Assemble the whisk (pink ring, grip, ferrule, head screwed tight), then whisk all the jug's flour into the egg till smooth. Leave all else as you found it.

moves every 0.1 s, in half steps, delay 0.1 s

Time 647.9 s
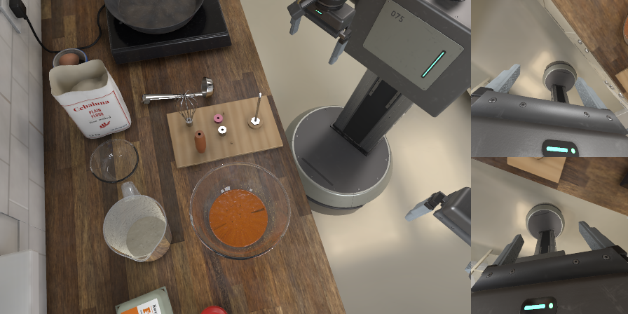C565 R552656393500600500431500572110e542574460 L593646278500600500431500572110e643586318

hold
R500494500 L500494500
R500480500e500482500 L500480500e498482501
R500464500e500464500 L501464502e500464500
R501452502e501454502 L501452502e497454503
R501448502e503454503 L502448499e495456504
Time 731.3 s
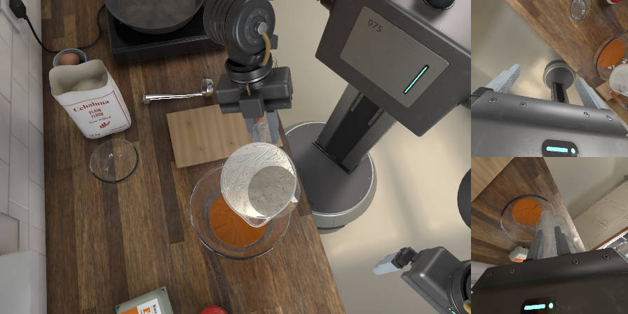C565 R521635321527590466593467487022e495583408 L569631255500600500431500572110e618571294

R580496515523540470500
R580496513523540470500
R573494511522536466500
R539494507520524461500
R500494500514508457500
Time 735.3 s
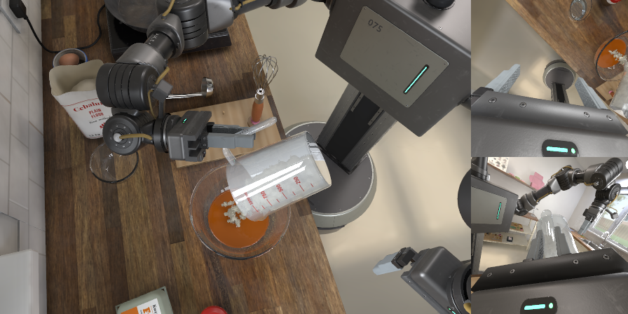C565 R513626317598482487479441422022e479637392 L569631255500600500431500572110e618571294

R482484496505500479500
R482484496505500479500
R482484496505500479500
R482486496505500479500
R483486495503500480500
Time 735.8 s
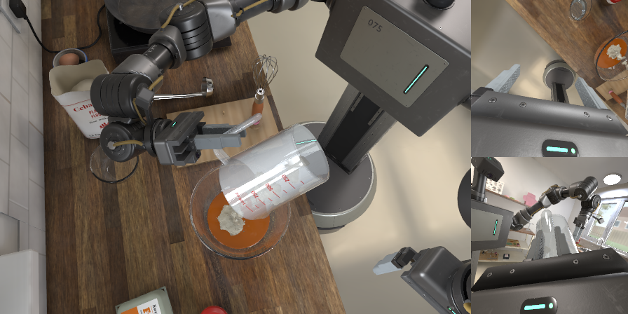C565 R508623316593466486469449420022e480643389 L569631255500600500431500572110e618571294

R489492498501500487500
hold
hold
hold
hold
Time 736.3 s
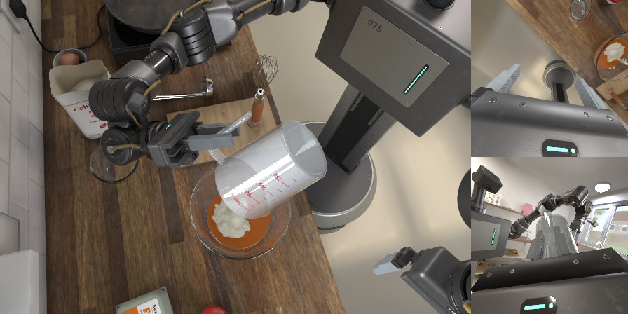C565 R505621315589456485464454418022e481645388 L569631255500600500431500572110e618571294

hold
hold
hold
hold
hold
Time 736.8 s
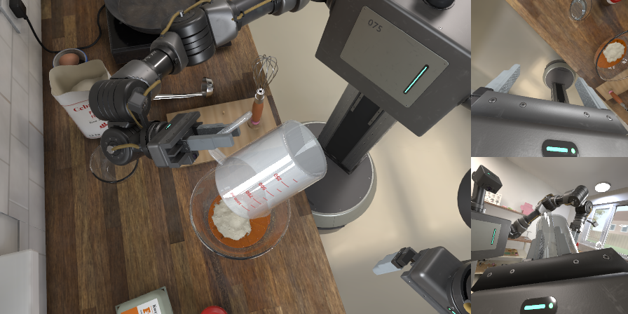C565 R505621315589457485464454418022e481645388 L569631255500600500431500572110e618571294

hold
R523514504495500521500
R544528509489500545500
R552538515485500552500
R555544516486500554500
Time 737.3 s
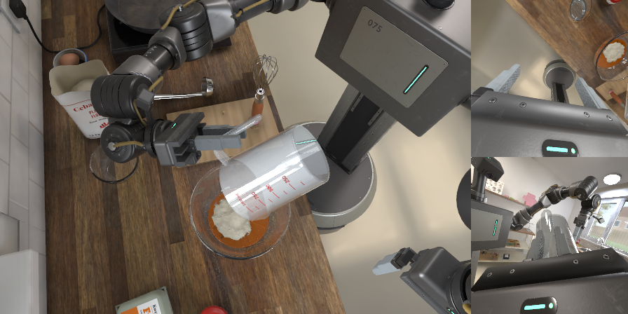C565 R509624316595471487472446420022e480641390 L568631255500600500431500572110e618571294

R552550515486500554500
R552550513485500552500
R554540514485500552500
R557522515486500554500
R555506516486500554500
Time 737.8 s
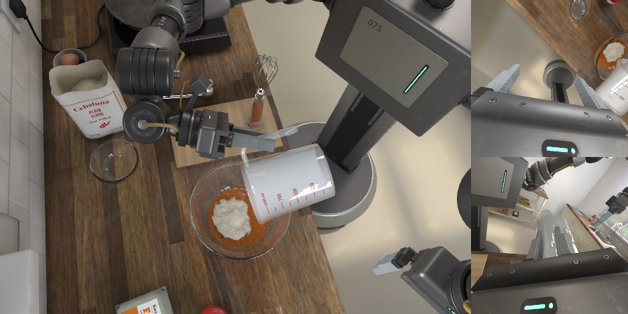C565 R524636320598518487504430428022e477629398 L569631255500600500431500572110e618571294

R552496515486500554500
R550488514488500554500
R545482511487500552500
R540484511485500552500
R536488510485500552500
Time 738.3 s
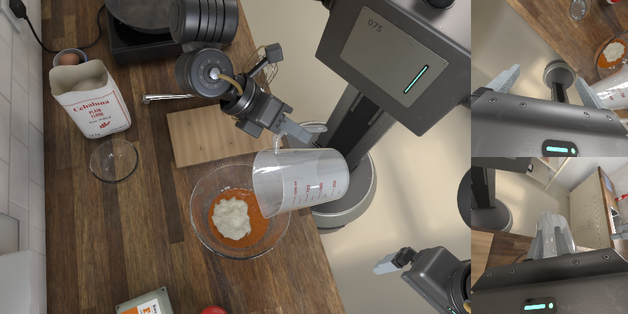C565 R537636323577562482539433437022e481608402 L569631255500600500431500572110e618571294

R531492508486500554500
R517498505487498552500
R469504490486490537500
R419508477485482523500
R390510473485478518500
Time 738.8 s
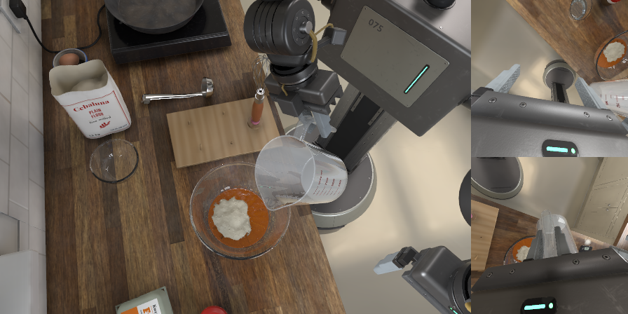C565 R541635324543587474568450446022e493589403 L569631255500600500431500572110e618571294

R383508477485476518500
R389504482485478518500
R391502483484478519500
R391504483484476519500
R387506482485476518500
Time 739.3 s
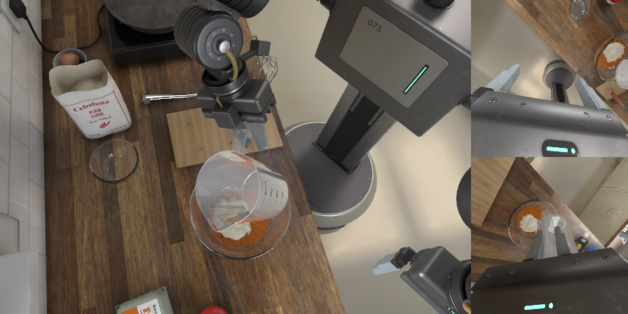C565 R511637318534589471585457469022e495585403 L569631255500600500431500572110e618571294

R387508482485478518500
R387514482484478519500
R391520483484478519500
R394528484485478518500
R396542485485476518500
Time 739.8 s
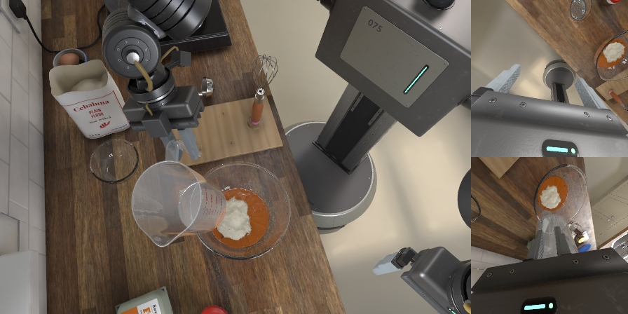C565 R482640314527590465595469493022e498587397 L569631255500600500431500572110e618571294

R405556486485478518500
R416572486484478519500
R429584488483478517500
R444594493485476516500
R461598493485478516500
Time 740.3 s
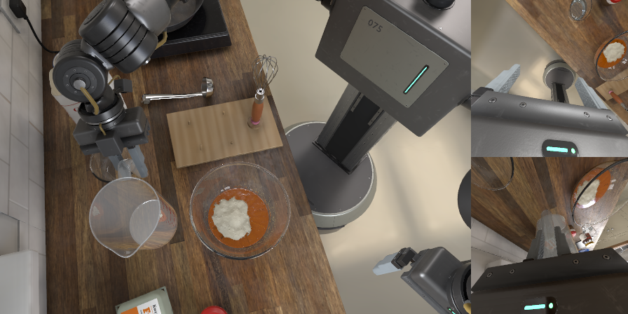C565 R458656310520589458598486517022e491600392 L569631255500600500431500572110e618571294

R479590495486482514500e462552518
R492574496489486510500e469548514
R499554498
R502540499
R503526501
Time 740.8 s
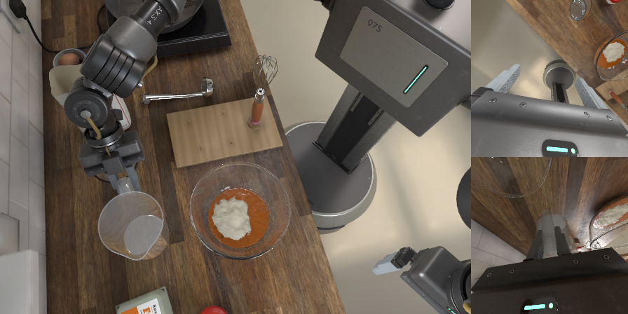C565 R451677309516587453595500532022e483613395 L568631255500600500431500572110e618571294

R502516499500500500530
R500508500
hold
hold
hold
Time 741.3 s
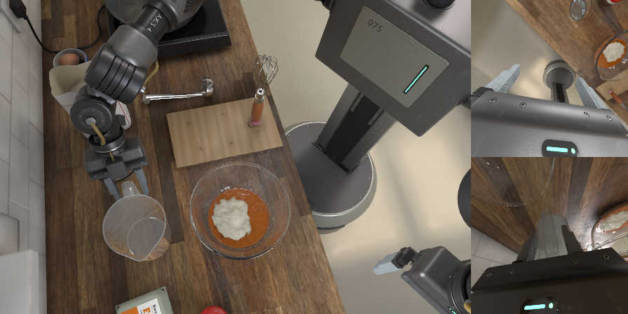C565 R451682309516587453595500532052e482615395 L569631255500600500431500572110e618571294

hold
hold
R495470517
R489438534
R489418545
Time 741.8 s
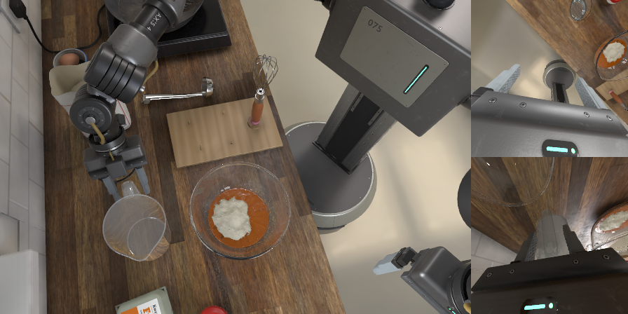C565 R451680310516587453595500532052e482613397 L569631255500600500431500572110e618571294

R495416549499498498500
R509412552497486492500
R528414553494470483500
R560426552488456474500
R586442549486448469500
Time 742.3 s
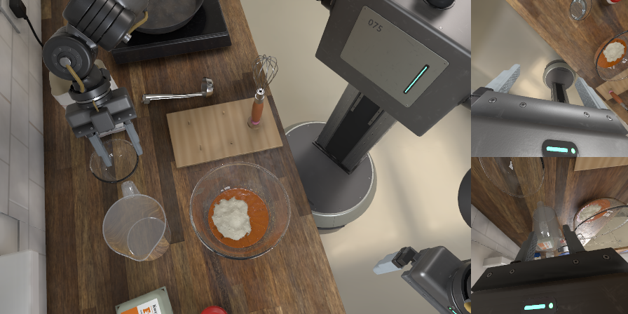C565 R452657323526584453591495542052e482601408 L569631255500600500431500572110e618571294

R606458544486442467500
R617472533486442467500
R621490521487442464500
R617508516487440464500
R601534524485442465500
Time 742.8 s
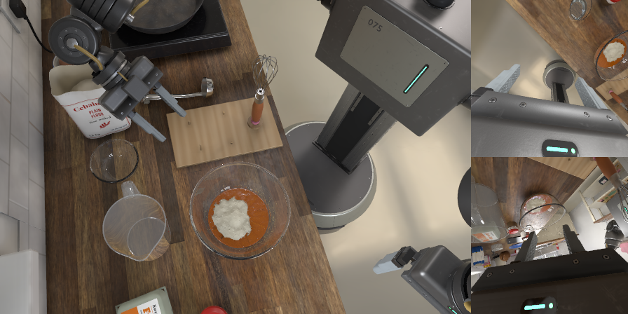C565 R479647333569565467556482581052e480601415 L569631255500600500431500572110e618571294

R587556540485442465500
R570572555487442464500
R556576565485442465500e489560466
R547578568485442465500e496556461
R543578569486442467500e501552457
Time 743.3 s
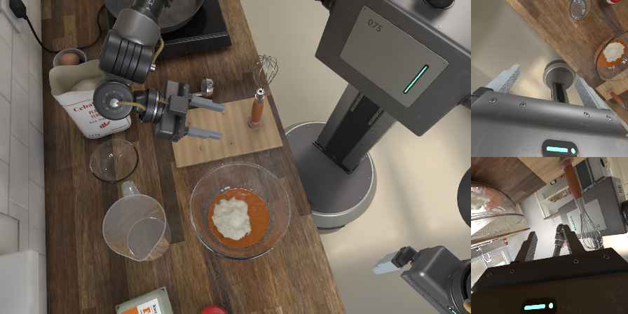C565 R501661345593537504501486599052e475615410 L569631255500600500431500572110e618571294

R538574567490450472500e504542460
R535566560491460476500e505536468
R531546544494476485500e500526487
R529526527e495512504
R518508513
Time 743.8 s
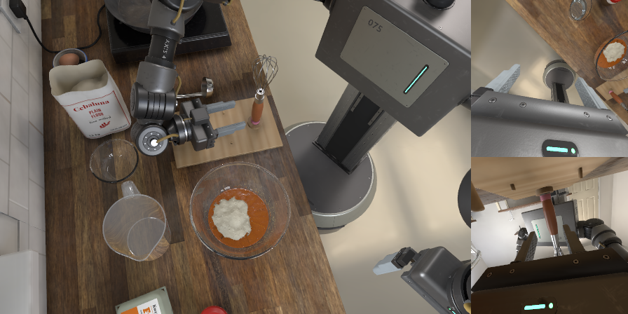C565 R510678360591517538461500592052e475626402 L569631255500600500431500572110e618571294

hold
hold
hold
hold
R500500500
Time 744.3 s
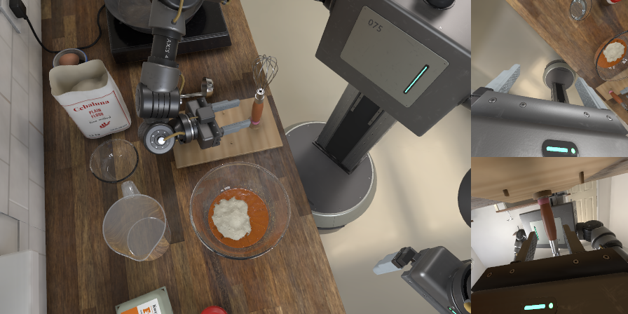C565 R513680362590517539460500592052e475626403 L569631255500600500431500572110e618571294

hold
hold
R500502500
hold
hold
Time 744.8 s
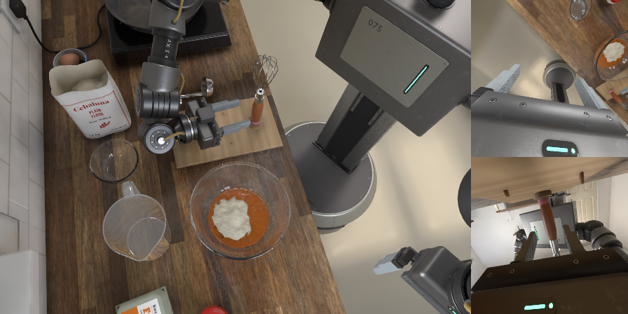C565 R513680362590517539460500592052e475626403 L569631255500600500431500572110e618571294

R502500499
hold
hold
hold
hold
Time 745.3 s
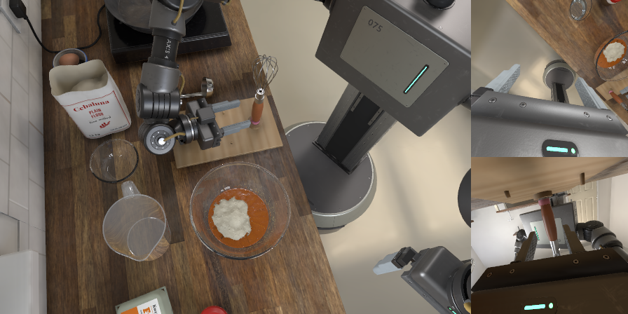C565 R513680362590517539460500592052e475626403 L569631255500600500431500572110e618571294

hold
R518502508
R538506516
R551508522
R551510524
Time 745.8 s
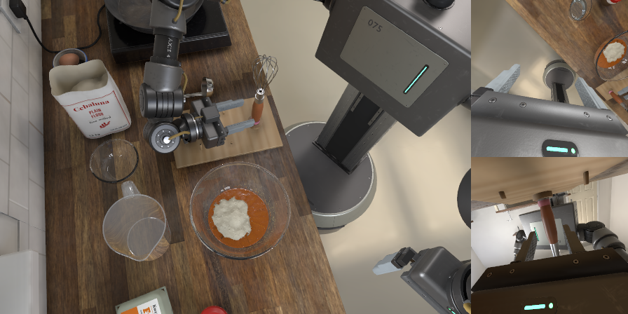C565 R517681364590517539460500592052e474626404 L569631255500600500431500572110e618571294

R539508520
R526504512
R510502505
R503500501
hold
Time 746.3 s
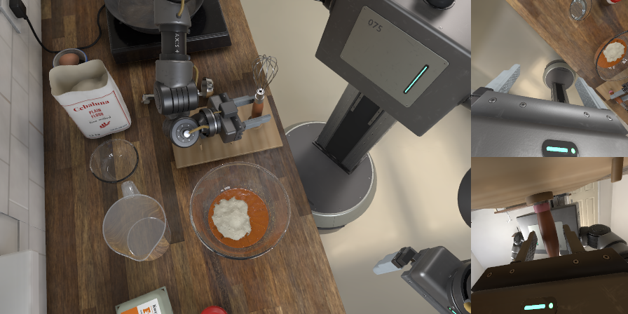C565 R526683368590517539460500592052e474624406 L569631255500600500431500572110e618571294

R500500500500498500460
R500500500500498500460
R502500499500500500460
R501500502500500500460
R501500502500500500467
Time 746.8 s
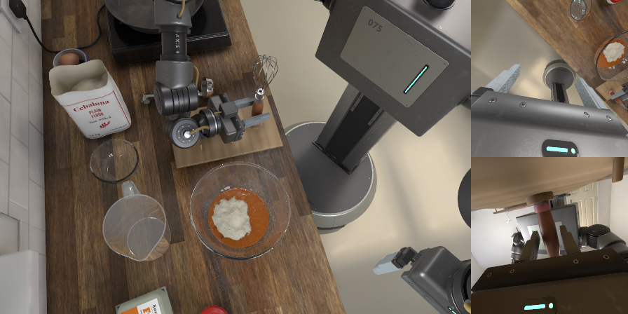C565 R526683368590517540459500591034e474624406 L569631255500600500431500572110e618571294

R500500500
hold
hold
hold
hold
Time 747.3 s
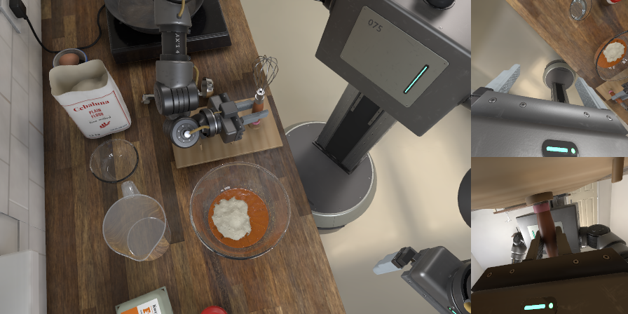C565 R526683368590517540459500591024e474624406 L569631255500600500431500572110e618571294

R500490500
R500478500
R500466500
R504460499497500503500
R521458492485500518500
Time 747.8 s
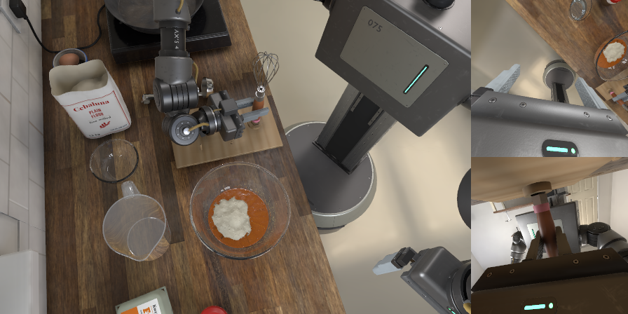C565 R526679368590517540459500591024e474623408 L569631255500600500431500572110e618571294

R539458484473498536500
R550456475462496548500e563360496
R553458472462496553500e567372507
R548456467460496553500e568386515
R535452463460496553500e570400521
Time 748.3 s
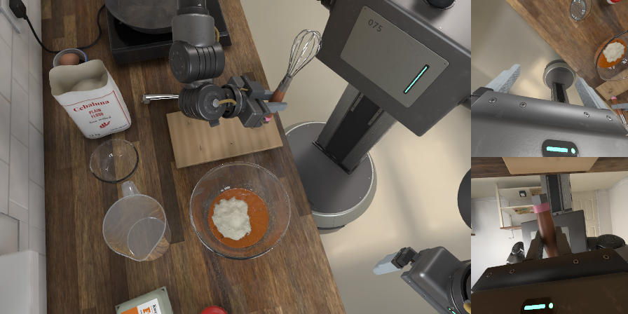C565 R534669364580549534457508590024e485595409 L569631255500600500431500572110e618571294

R515446454459498551500
R492444445461498551500
R470446441461496551500
R454452438461496551500e576436516
R443456438459498551500e557456515
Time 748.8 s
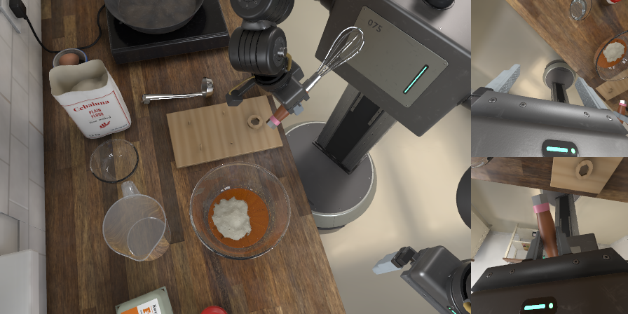C565 R537655350540591507447517583024e507570414 L569631255500600500431500572110e618571294

R437458438460498553500e549466512
R435458434460496553500e544474505
R440460430462496553500e539482496
R447458426461498551500e530490489
R449458425459498551500e525494482
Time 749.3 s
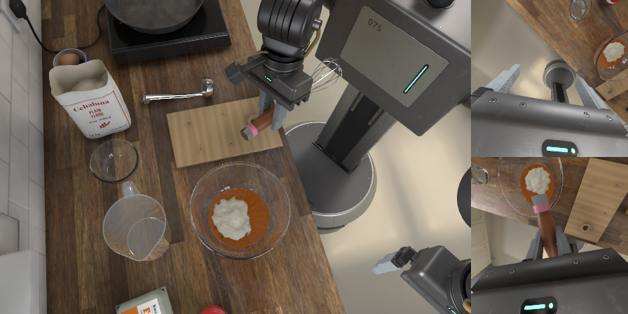C565 R521643333494596472435517574024e520561416 L569631255500600500431500572110e618571294

R448458423459498551500
R453458424459496551500
R456458420460496553500e520508456
R458458422460496553500e514516446
R457460420459498551500
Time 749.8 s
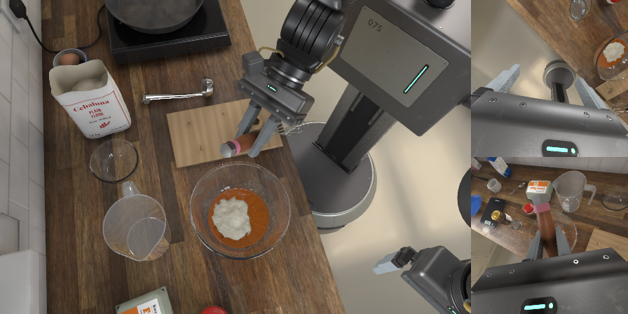C565 R508631312455567441426510567024e528560409 L569631255500600500431500572110e618571294

R459462419461498549500
R462472416471498536500
R462486414482498521500
R467518433
R478544457
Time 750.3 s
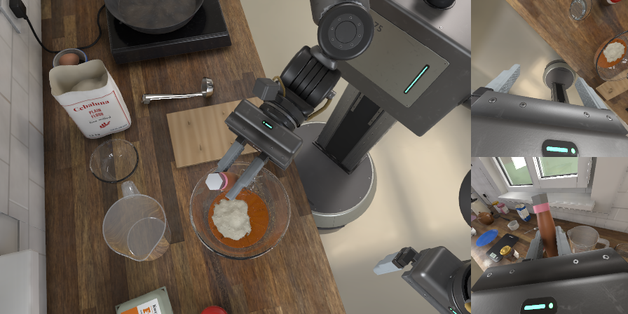C565 R498622290438527426423500564024e531568392 L569631255500600500431500572110e619571294

R489538481
hold
hold
R501500504500500500500
hold
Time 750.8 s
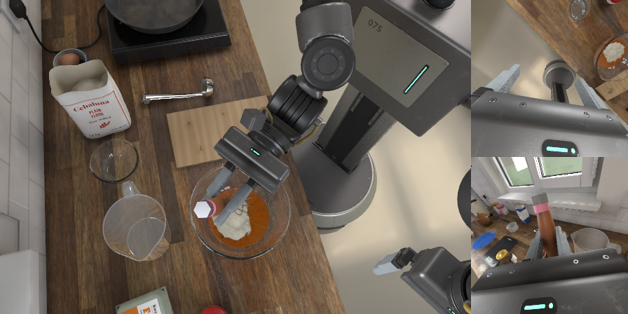C565 R495628284438526426423500564024e529573386 L569631255500600500431500572110e618571294

hold
hold
R502500499
hold
hold
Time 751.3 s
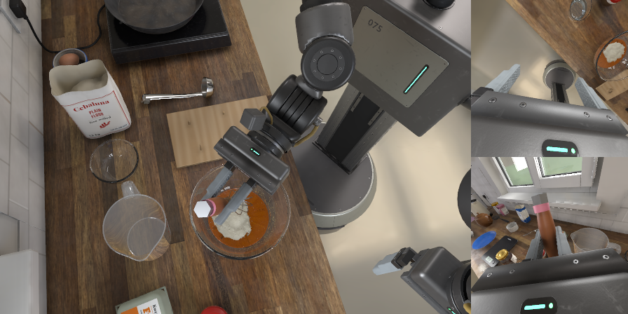C565 R495629284438526426423500564024e529573386 L569631255500600500431500572110e618571294

hold
hold
R501530502
R501562502
R500578500
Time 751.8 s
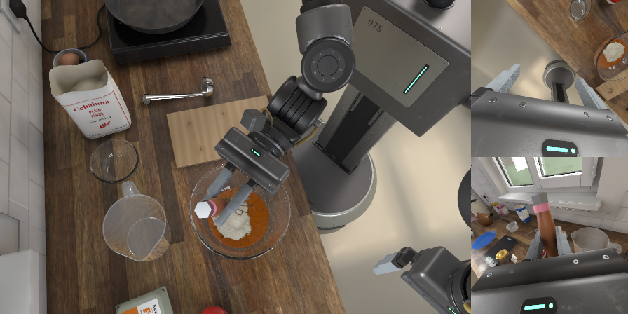C565 R495631285438526426423500564024e529574385 L569631255500600500431500572110e618571294

R499576498e472546465
R500574500e470550466
R499568503
R501552502
R508536499e487530481
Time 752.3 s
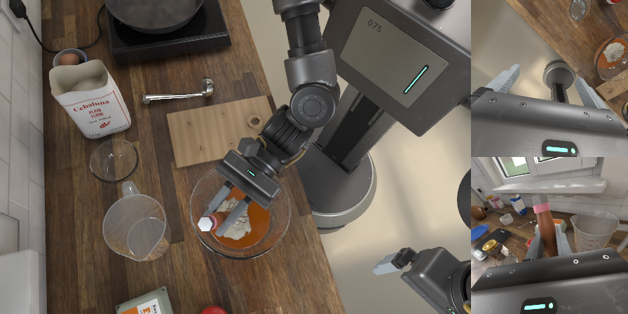C565 R495649284438526426423500564024e524585375 L569631255500600500431500572110e618571294

R534516483e497530475
R550504475
R526500507
R487502541
R454500526
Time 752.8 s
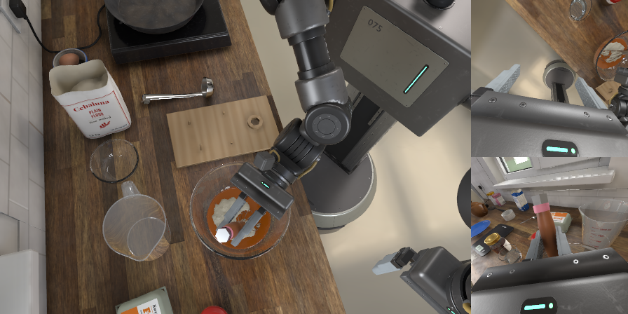C565 R502656282438526426423500564024e525590370 L569631255500600500431500572110e619571294

R449500489
R485500461
R533498456
R566494493
R561492544e520490497
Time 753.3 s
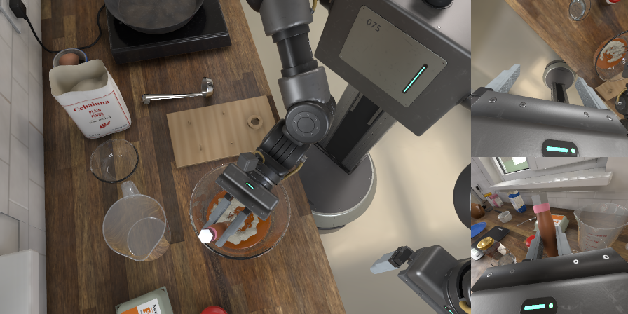C565 R497656280439526426423500564024e522592371 L568631255500600500431500572110e618571294

R515492575e476490522
R463496578e446490539
R427504538e433500544
R423506488
R460504451
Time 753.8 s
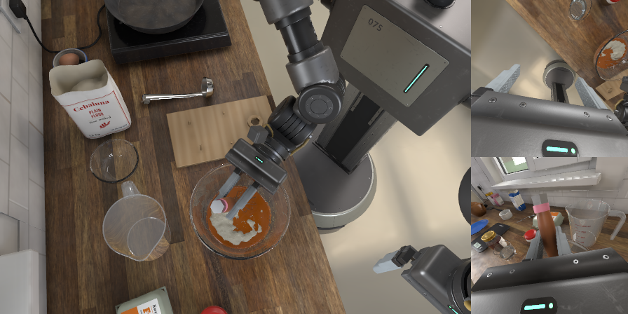C565 R497655293438526426423500564024e516589377 L568631255500600500431500572110e619571294

R506500442
R542498474
R549496516
R516494549
R470494556
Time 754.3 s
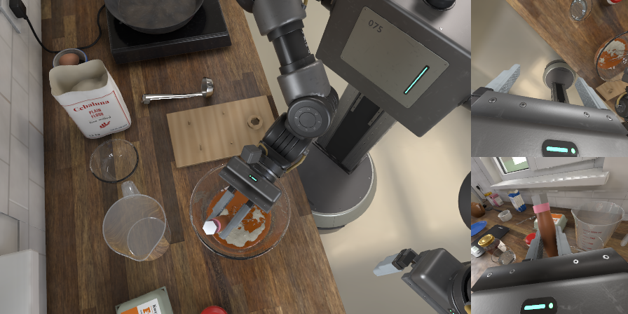C565 R498656286438526426423500564024e516592374 L569631254500600500431500572110e618571294

R433496521
R426500474e479498518
R461500435e532496477
R512498419e563504451
R555500448e564506453
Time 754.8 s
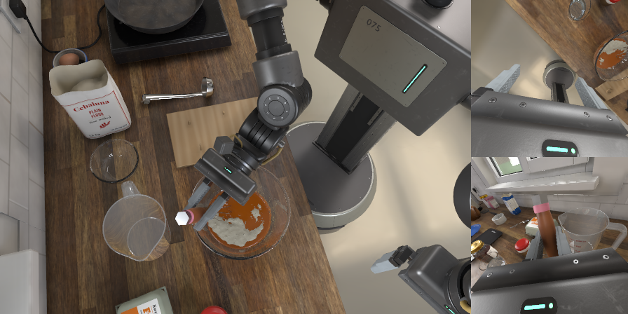C565 R485656286438526426423500564024e513590378 L568631255500600500431500572110e618571294

R572502493
R543500535
R501500553
R463498527
R448500487
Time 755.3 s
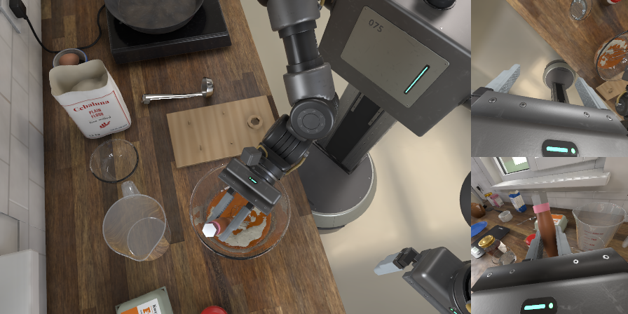C565 R496656285438526426423500564024e522589373 L569631255500600500431500572110e618571294

R476498447
R517494432
R559494452
R580496492
R574496543e518494496
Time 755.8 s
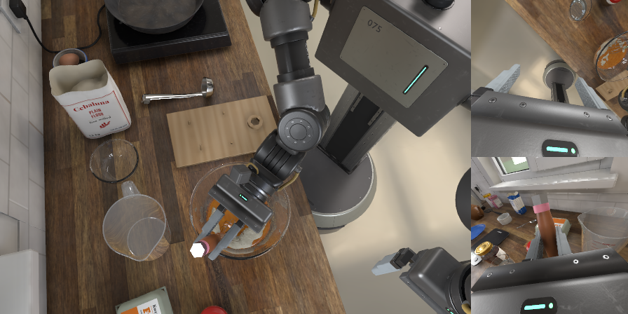C565 R494656275438526426423500564024e523593370 L568631255500600500431500572110e618571294

R550498582e495484515
R499498594
R452500584
R414500545
R401502496
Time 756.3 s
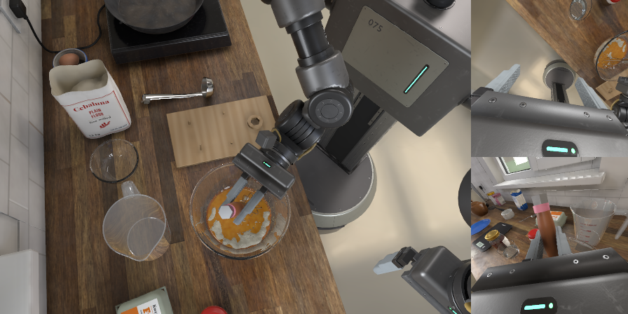C565 R501655293439526425423500564024e520588375 L569631255500600500431500572110e618571294

R420502446e473514508
R460500415e546502464
R523496406e580506438
R572494424e572518441
R595496475e544516464
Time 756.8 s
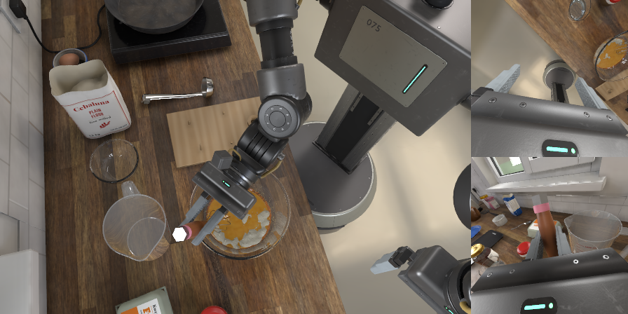C565 R486656279438526426423500564024e519590373 L568631255500600500431500572110e618571294

R593498525e533498486
R561500571e503486508
R518498596e473484525
R466498587e442486545
R423500558e425492556
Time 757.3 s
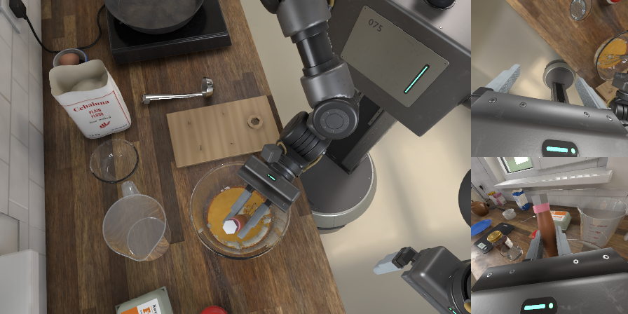C565 R504655287439526425423500564024e523590372 L569631255500600500431500572110e619571294

R403502508e421508551
R409502468e458506526
R444500465e496498506
R486494484e507492502
hold
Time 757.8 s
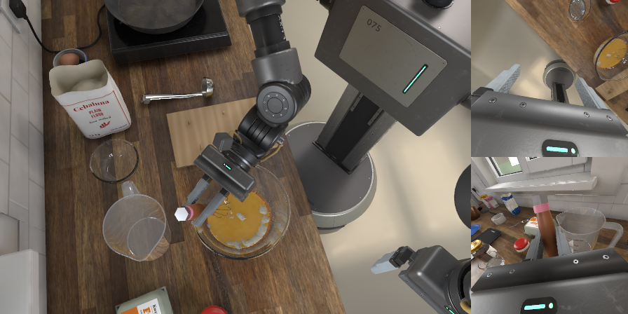C565 R484656289438526426423500564024e510590380 L568631255500600500431500572110e619571294

hold
R499500503
hold
R500500500
R500500500
